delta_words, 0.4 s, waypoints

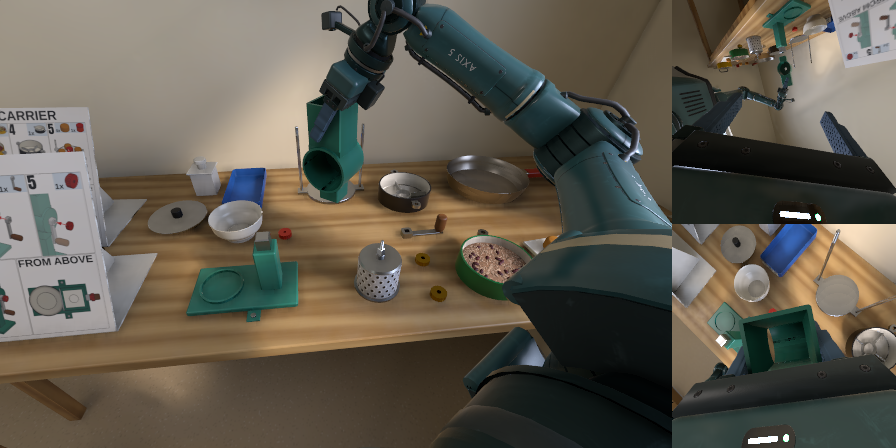R -13 198 523, -44 86 26, 50 -1 87, 66. L -425 172 -10, 60 23 77, -66 -41 63, 110. Base. Head -36 39. Camera 466, 0 63 78, 100 0 0

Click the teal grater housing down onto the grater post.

R left 64 up 54 near 76 cw 26 close 10 L right 0 B500500500
